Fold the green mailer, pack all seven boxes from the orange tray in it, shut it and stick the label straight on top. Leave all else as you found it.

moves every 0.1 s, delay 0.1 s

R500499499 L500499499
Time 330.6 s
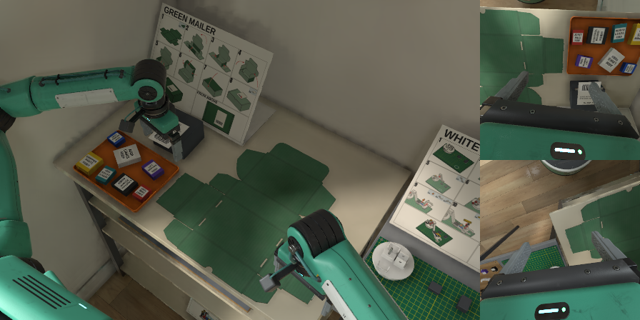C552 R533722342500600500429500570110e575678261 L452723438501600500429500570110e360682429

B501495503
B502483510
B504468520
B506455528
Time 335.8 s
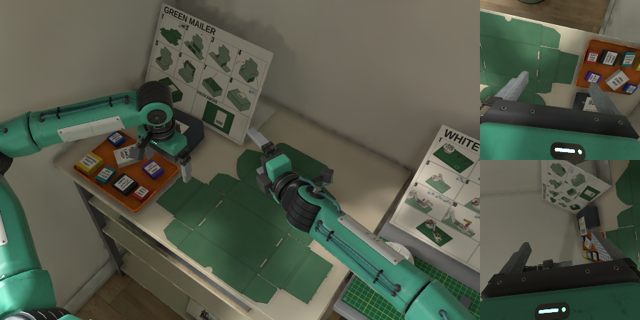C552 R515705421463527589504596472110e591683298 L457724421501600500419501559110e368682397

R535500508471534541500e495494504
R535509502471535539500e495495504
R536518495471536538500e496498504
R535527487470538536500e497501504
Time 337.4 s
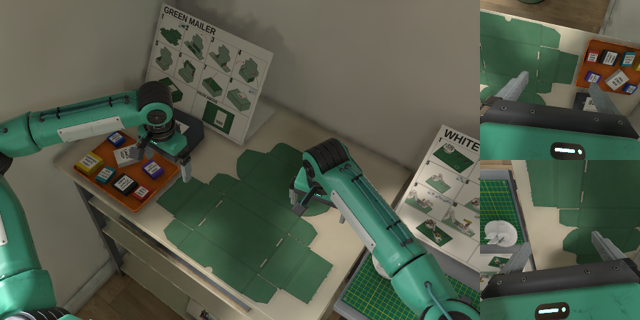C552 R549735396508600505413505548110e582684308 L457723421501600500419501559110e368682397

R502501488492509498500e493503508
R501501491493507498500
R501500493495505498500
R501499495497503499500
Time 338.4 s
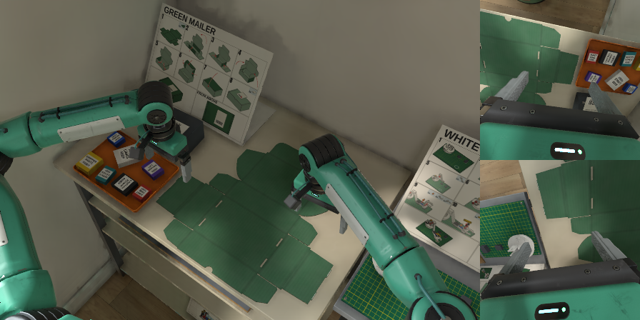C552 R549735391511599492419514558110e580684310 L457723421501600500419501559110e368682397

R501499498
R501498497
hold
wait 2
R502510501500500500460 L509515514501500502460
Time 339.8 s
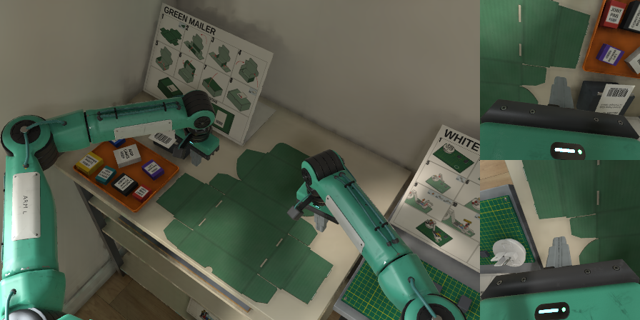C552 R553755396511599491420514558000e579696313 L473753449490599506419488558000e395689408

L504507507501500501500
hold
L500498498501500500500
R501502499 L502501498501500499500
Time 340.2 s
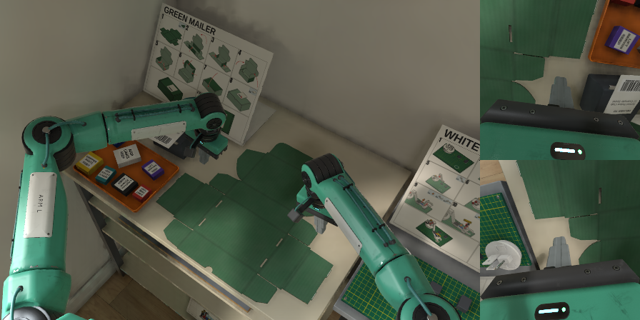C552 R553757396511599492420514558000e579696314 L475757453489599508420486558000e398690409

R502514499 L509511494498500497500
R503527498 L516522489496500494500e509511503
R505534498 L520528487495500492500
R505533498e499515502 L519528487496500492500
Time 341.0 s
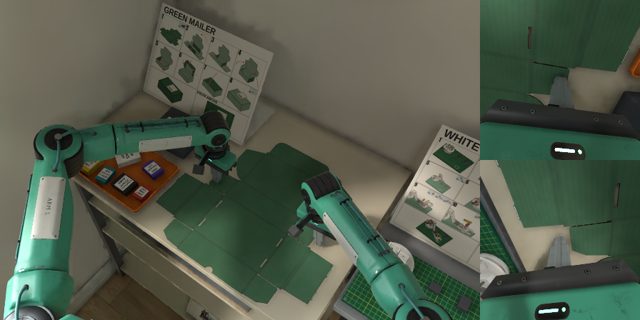C552 R555774396512599492420514558000e579705314 L484772448501600501419500559000e400698410

hold
R495501503 L500506499
R491501507 L500506499500499500500
R491498506502499503500
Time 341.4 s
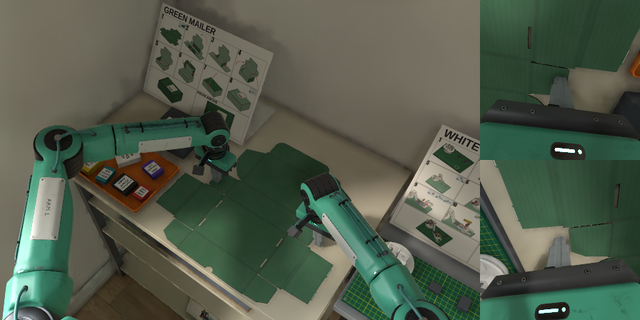C552 R554774397512599492420514558000e577706316 L484772448501600501419500558000e400698410

R495494502505499506500
R497487501510500513500
R495483503514500519500
R492482505516499522500e526512473
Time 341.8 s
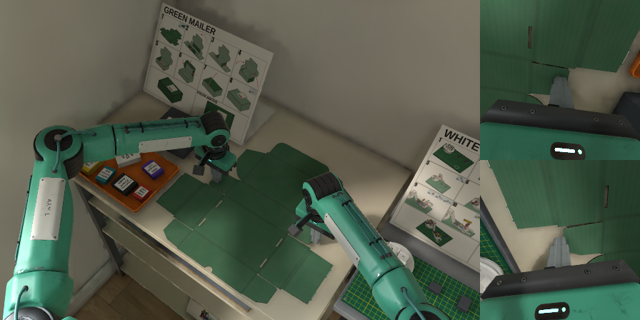C552 R552771398499600501419499559000e585708309 L484772448501600501418500558000e400698410

R488483507516499522500
R484484510513500517500
R481488512508500511500
R478491515
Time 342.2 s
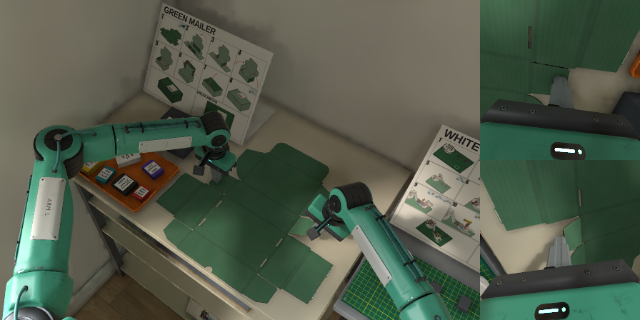C552 R548764401473594520424467555000e591712302 L484772448500600501418499558000e400698410

R476496516499500500500
R477500515497500497500
R480499513497500496500
R482503513498500496500e479493521
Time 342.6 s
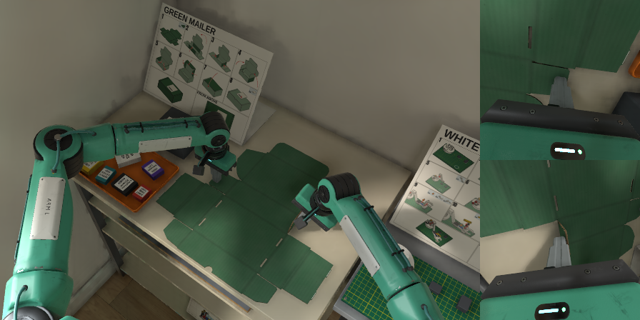C552 R539763407474595519423468555000e583711311 L484772448501600501418500558000e400698410

R482507513498500496500e478497520
R485511511497500496500e478500519
R487514508497500497500e480503517 L500505499500500501500
R491515506497500496500e483507512 L497500501501500503500
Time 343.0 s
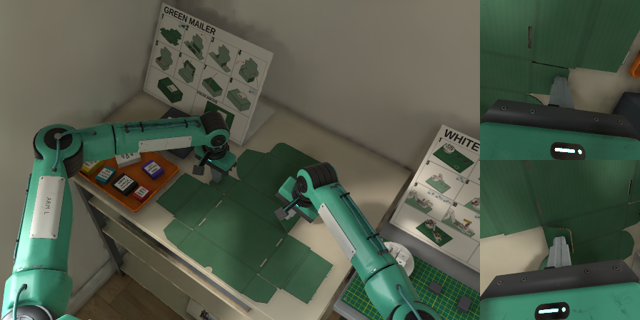C552 R532766413479597515421475557000e575710318 L484772448501600501418500558000e401698410

R493515504498500497500e486507510 L494494504503500505500
R496516502499500498500 L486494509506500507500
R498514500 L481496511507500508500
R499509499 L487502507504500506500
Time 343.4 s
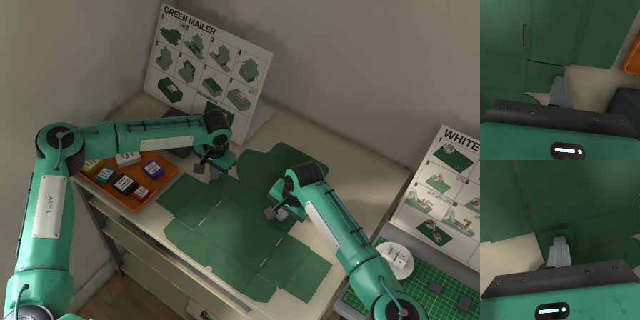C552 R530773415483598512421479557000e571712321 L480771451492600506419490558000e401695410

L499505501
L507505496
L510501493
L508497494499500497500
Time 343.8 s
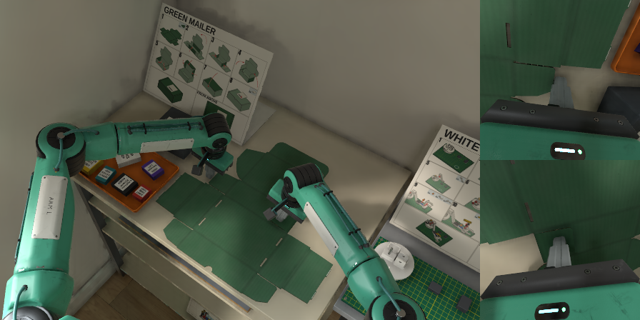C552 R530773415483598512421479557000e571712321 L479773451489599508419486557000e403696410

L506493495496501494500
L505487495491501487500e486502499
L507483493486500481500
L511483491483500478500
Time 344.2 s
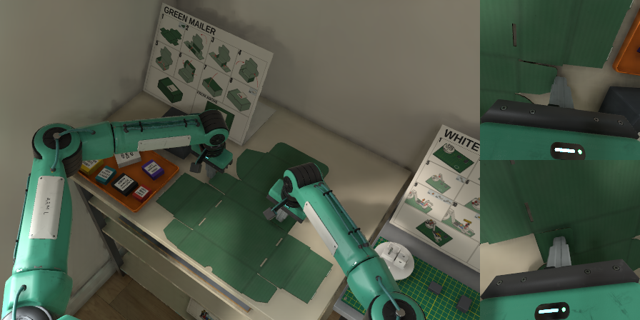C552 R530773415484598512421480557000e571712321 L480769450501600501418500558000e396697410

L514485489483500478500
L518487486487500482500
L521490484492500488500
L524494482497501495500
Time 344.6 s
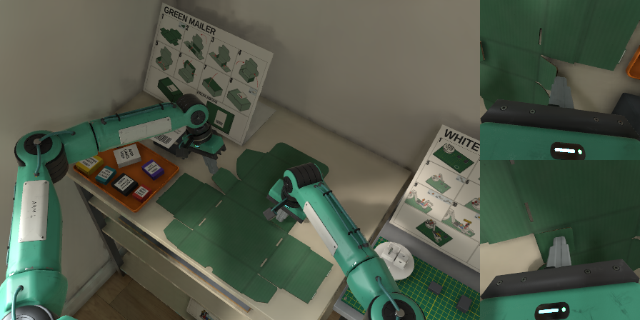C552 R530773415484598512421480557000e571712321 L484762447528594482423533554000e390701409

L524498483500501501500e517495503
L521496485502500503500
L519498485503500503500
L519503485503500503500
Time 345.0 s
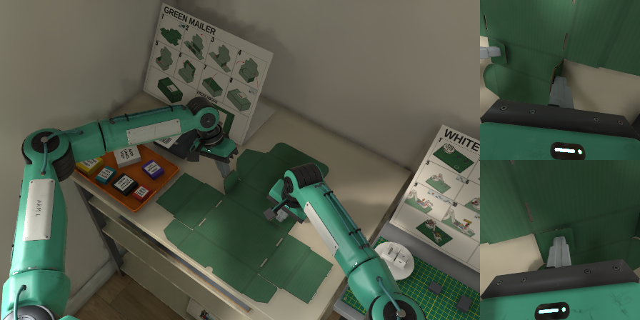C552 R530773415483598512421479557000e571712321 L494761441527595482423532555000e397699410

L518507486503500504500
L516510488503500504500
R499505499 L513512490502500504500
R501492497 L510514492502500503500
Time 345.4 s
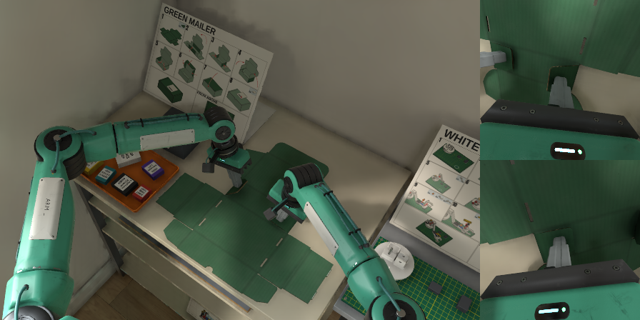C552 R530773415483598512421479557000e571712321 L501764436521597486421525556000e404699411

R505477494 L507515494503500503500e514501501
R512465489499500499500 L504514495e512501501
R518463482498500496500 L502510496501500501500
R520468471496500494500 L500507497
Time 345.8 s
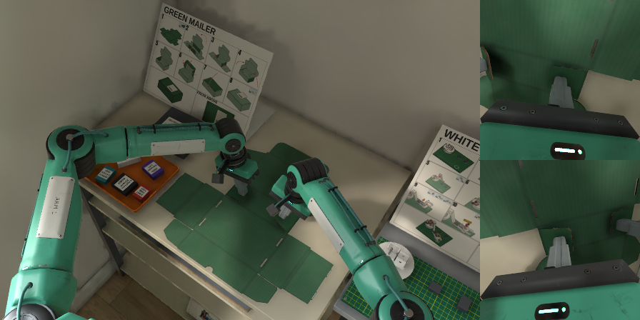C552 R533763412485598511420481558000e575705318 L504771434517598489420521557000e407699411

R519475460494500493500e521476480 L500503498
R512489451494499493500 L498491500
R503500445495500493500 L494477503
R495508443495500494500 L488466508501500501500
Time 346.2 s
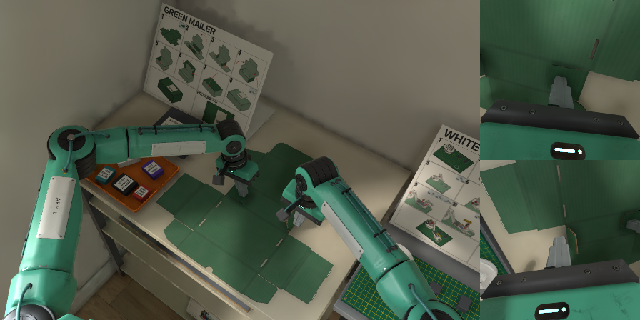C552 R539755395495600504419493558000e586698308 L503768434517598489420520557000e406698411

R489510445496500495500 L480465511502500503500
R482514448496500496500e511500487 L468468510504500506500e483482496
R475517450496500496500e506500492 L457475505506500508500e476482495
R471517452496500497500e503502497 L450487495506500508500e466489493
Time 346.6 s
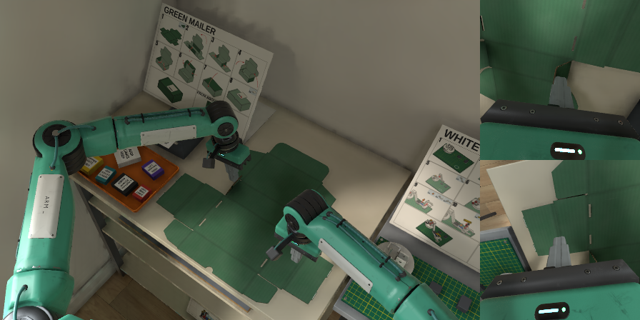C552 R534760373502600499419502558000e591697301 L492755438511599493419513558000e397690409

R473516455497500497500 L448500485505500507500e461497492
R483509472 L449508478504500506500e458501490
R494503489 L453511473503500505500
L458513466503500505500
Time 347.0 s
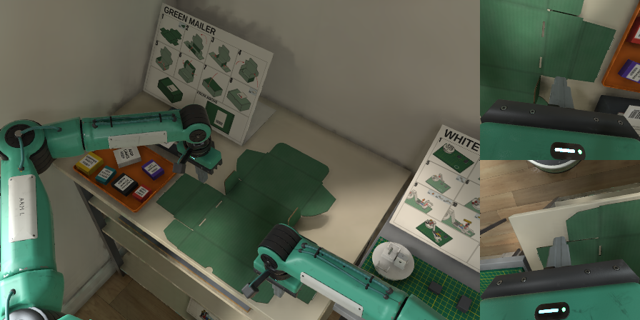C552 R525765358506600497419507558000e592697301 L471755432502600500419501558000e379690404

L463515461503500505500
R500500498 L465515458502500504500
L468514460501500503500e473507488
L479509474501500502500
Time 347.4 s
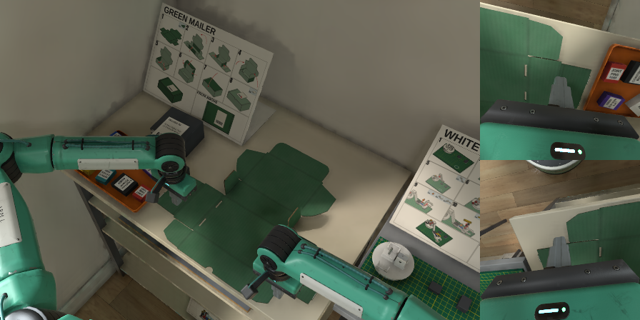C552 R525766358506600496419507558000e592698301 L455762416496600504419494558000e364694398

L493503490
hold
hold
R500499499
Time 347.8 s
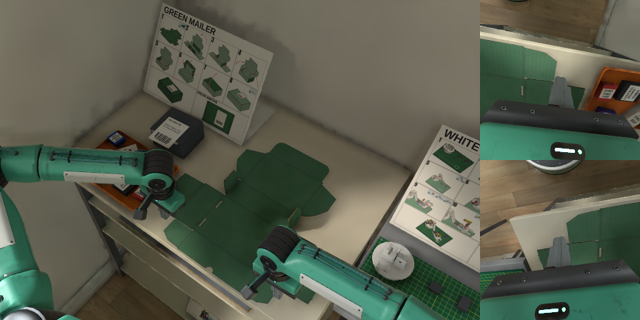C552 R525766358506600496419507558000e592698301 L452764411495600505419493558000e363695398

hold
L500498498
R499499499 L500497498
L500498498
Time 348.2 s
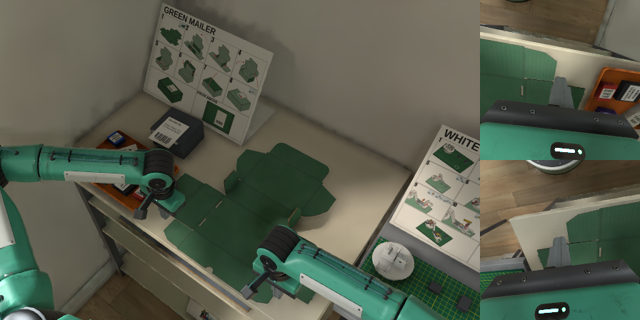C552 R525766358506600496419507558000e592698301 L451763411495600505419493558000e363694397

R500499499
hold
hold
R503512498498500497500 L508510492498500497500
R505523497496500494500 L515521487496501494500
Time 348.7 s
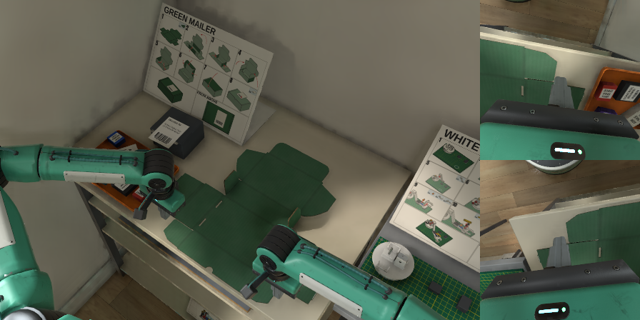C552 R525767358507600495419509558000e591698302 L453765410496600504419495558000e363695398

R502523498496500495500 L512524490
R498516501 L504519496
R494507504 L500511498
R491501505501500501500
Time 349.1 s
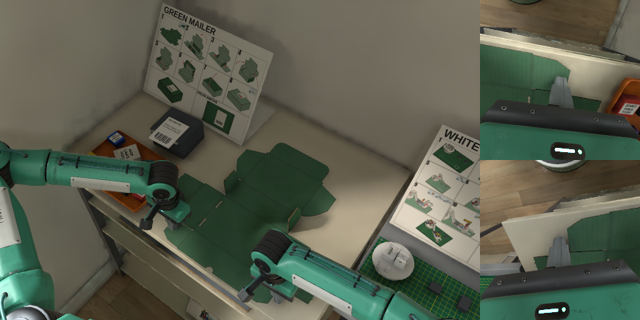C552 R525774359512599492420515558000e588701305 L456773408500600502419499559000e365698399

R492497504502500503500 L500504498499500500500
R496493502505500506500
R496487502510500512500 L500504498
R494483504514500519500
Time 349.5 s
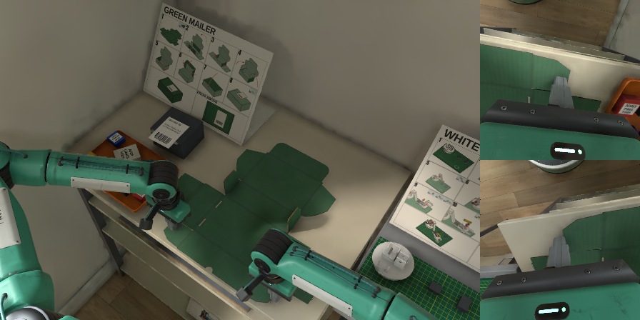C552 R524772359504600498419504559000e592703302 L456773408500600501419499559000e365698399

R491482506516500523500e528516462
R489483508517500523500e522519465
R485485511514500518500e512517479
R482488513508500511500e502512496
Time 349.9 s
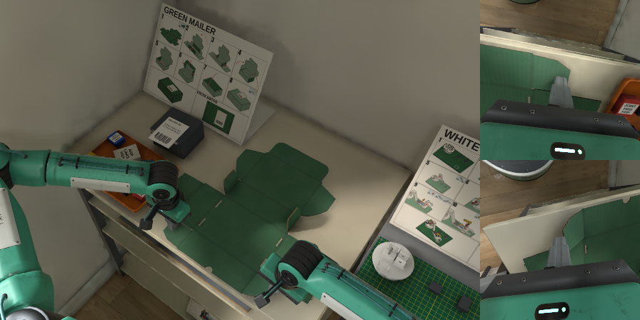C552 R520765362475595519423469556000e601709288 L456773408500600502419499558000e365698399

R478492515e492501514
R477497516500500500500e485496525 Le503501501
R478502515498500497500
R480497514498500496500
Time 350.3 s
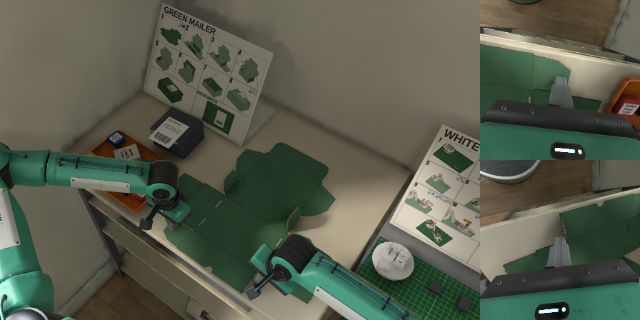C552 R511763368473594519424467555000e596708297 L456773408500600501419499558000e365697399

R481503513497500496500
R482507512497500496500
R484510510498500497500
R487512508498500497500 L500503499
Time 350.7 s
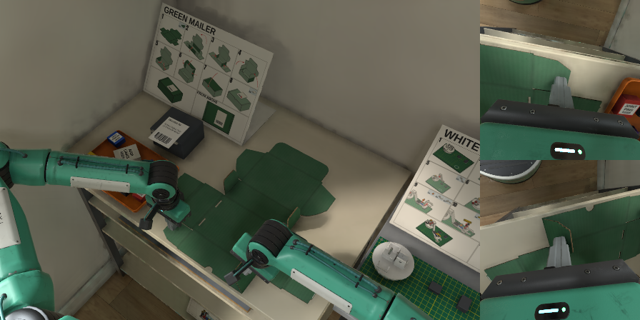C552 R504765374479597515422474557000e587707307 L456773408500600501419500559000e365697399

R491515506497500496500 L497497500502500502500
R494516505498500496500 L494492503504500505500
R496516502499500498500 L487492509505500507500
R498514500 L483496512506500508500
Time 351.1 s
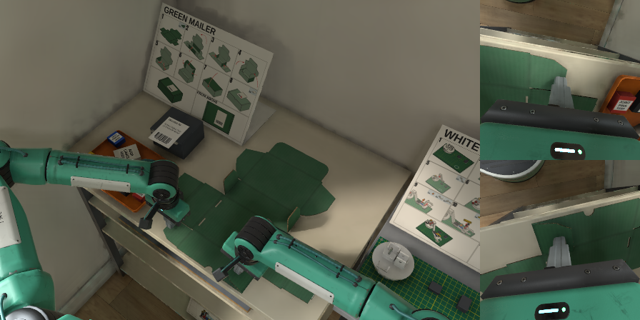C552 R501772376484598512421480557000e582709312 L453771410494600505419492558000e366696399

R499509499 L488502507
L498506500502500502500
L506505496
L510501493500500500500
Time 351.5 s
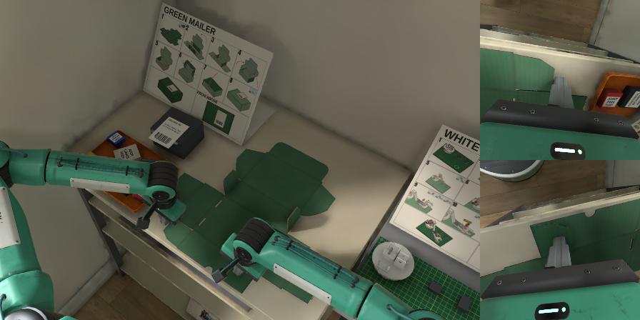C552 R501773376484598513421479557000e582710312 L451773411489599509420486558000e367697400

L508495494498500498500
L506492496496500494500
L502488499491500488500e478502489
L502485497487500482500e471505484
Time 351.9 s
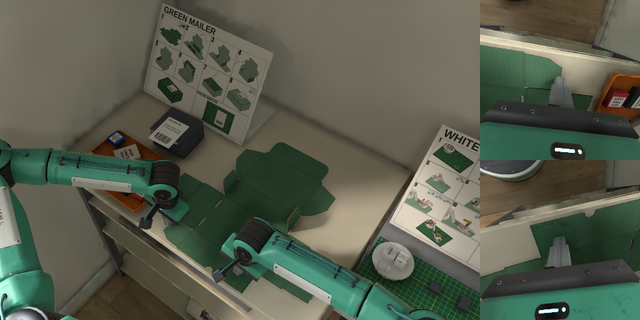C552 R501773376484598512421479557000e582710312 L453770410498600502419497559000e363697398

L505484494484500479500
L509485492484500478500
L513486491488500483500
L516488488492500490500
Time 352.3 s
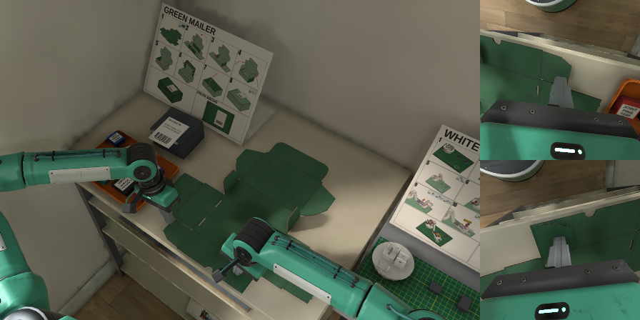C552 R501773376484598512421480557000e582710312 L456763407527595482423532556000e353701392

L518490486497500497500
L519492486501500501500
L519495485503500503500
L519499485503500504500e523490513
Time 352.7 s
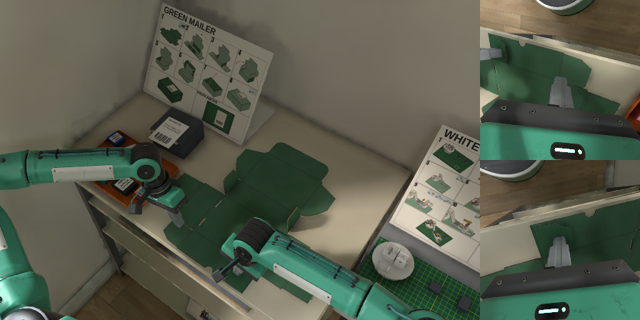C552 R501773376484598512421479557000e582710312 L464760402527594481424533555000e358699395

L519504486503500504500e524489513
L518507486503500504500
L516510488503500504500
R500504499 L513512490503500503500
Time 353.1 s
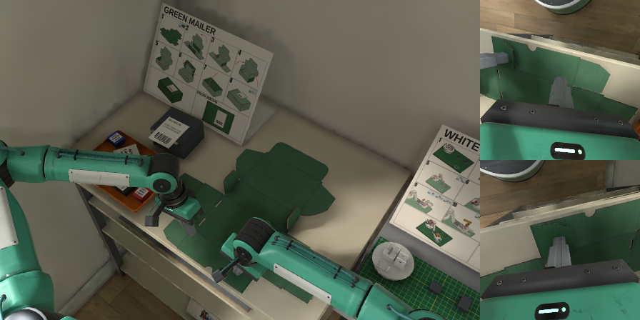C552 R501773376484598512421479557000e582710312 L472763396521597485422526557000e368695400

R502491497e501493499 L509515492503500503500
R505476494 L506515494502500503500
R512465489499500499500 L504513495502500502500
R518465486498498497500 L502512496
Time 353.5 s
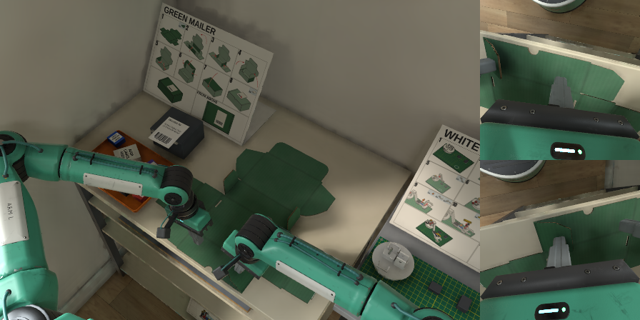C552 R503765374484598511421480558000e584705310 L475770394517598488421521557000e375695403

R518466490499491495500 L501507497
R514470498500482495500 L500500499
R511481506503473495500e498488500 L498485501
R509493511505466496500 L494472504
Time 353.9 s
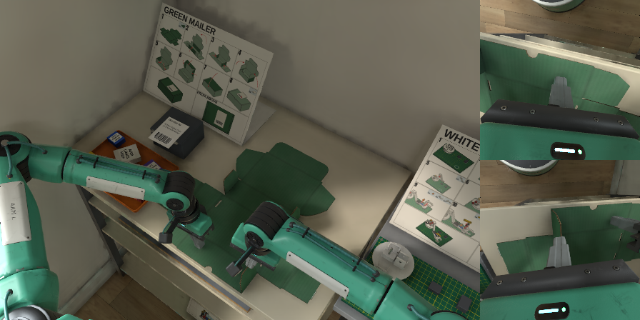C552 R510753374488599509408486536000e586697308 L475770394517598489421521557000e374696403

R507498513505463497500 L488465508501500502500e487488493
R507498514505463497500 L484465512502501503500
R507499513506463497500 L484469511503509504500
R507499513506462497500e498505503 L487473508504519503500
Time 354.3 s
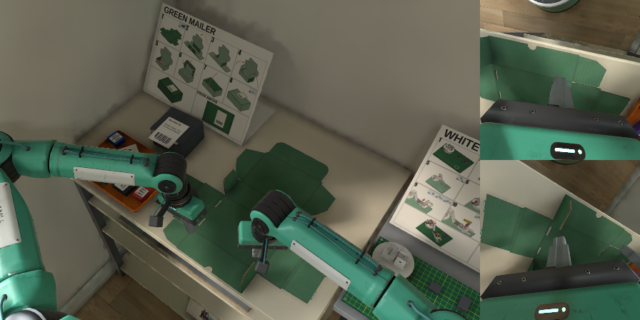C552 R513753380487599510402489482000e585700309 L468756398514599491423517562000e369691400

R508499514506462497500e497504504 L493482503505528502500
R508499514506463497500e497502503 L496492500505534501500
R508500513506463496500 L497498499504537500500
R507498512506465497500 L497499500504538500500
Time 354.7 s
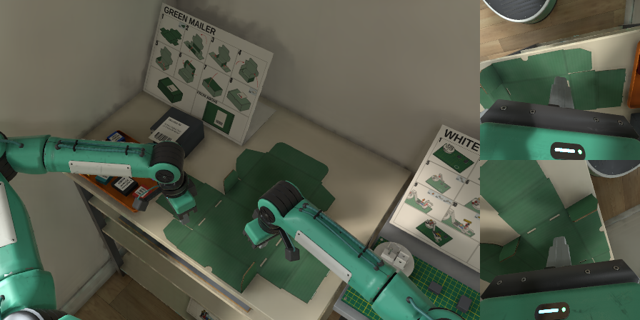C552 R516753386486599510426497432000e584701310 L466751400508599492460510591000e369691400

R504497507504478498500 L497498499504538500500e503498502
R502499501502492499500 L497499498504538500500
L497499498504538499500
R500500499500500500500 L497500499504537500500
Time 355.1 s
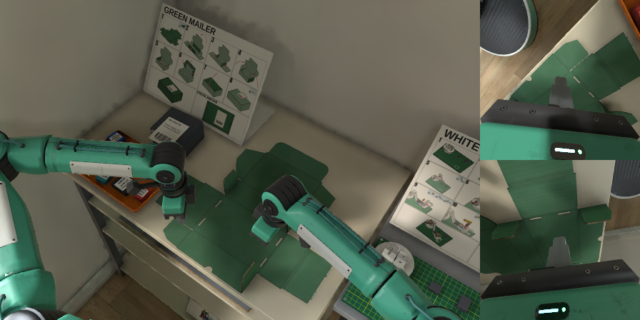C552 R517752388486598511441500419000e583701310 L465751400505600495515504599000e369691400

L498499499504537500500e502499501
L498499499503535500500
R500499498 L499499499502522500500
L499499499501508500500
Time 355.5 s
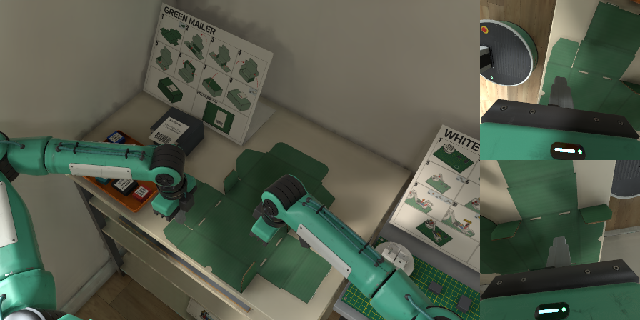C552 R517752388486598510441500419000e583701311 L464751400503600497557500582000e369691400

hold
hold
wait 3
R501500498
hold
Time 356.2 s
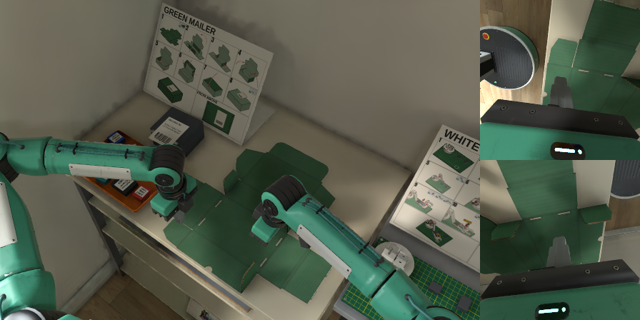C552 R517752388486598510441500419000e583701311 L463751400503600497558500581000e369691400

hold
hold
R497515509502500502540 L495506504502483501500
R494531519503500504540 L489513509504466501500
R492540524503500505540 L486517512504458502500e491504497
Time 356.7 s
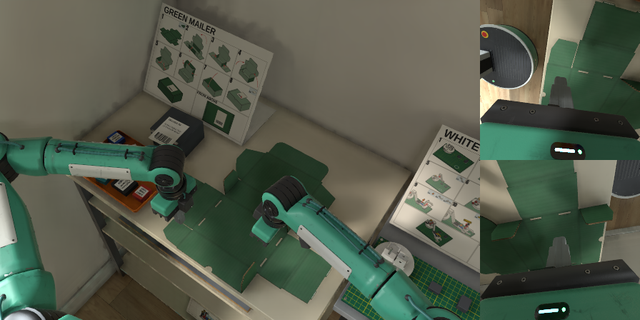C552 R516757391484598512441500419018e582706312 L462753401503600500544499590000e367693399

R493537523504500504540 L486516511504458502500e495503498
R496528513503500503540 L487515510505458502500e496504499
R499518504502500501524 L486516510505458502500e499506500
R500514499 L486516511504457502500e499504500
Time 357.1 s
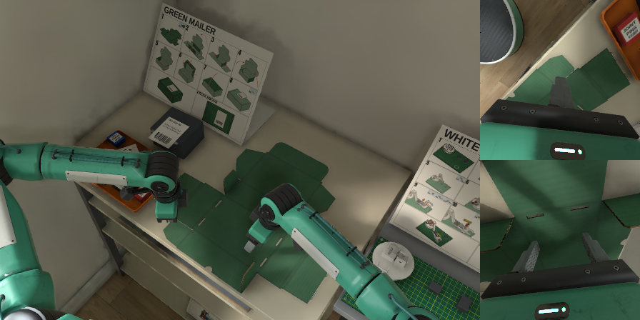C552 R514771398479597515441500419092e579715314 L456760406498600506483494598000e365694398

R500513499 L486516511504457502500
R500508499 L486516512505458502500
L487516511504461502500
L494518506503475501500
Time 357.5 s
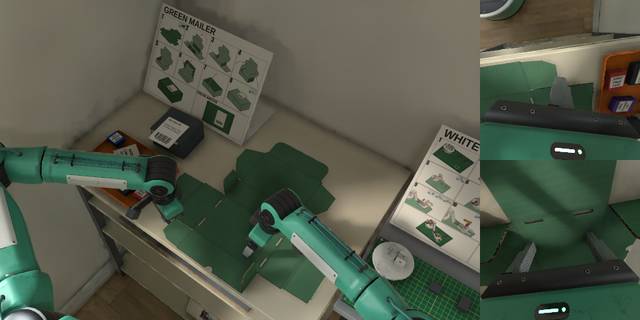C552 R514774398479597516441501419092e579716314 L450767412491599509429487570000e364697398

L500517500
L502510497500499500500
L501503498
hold
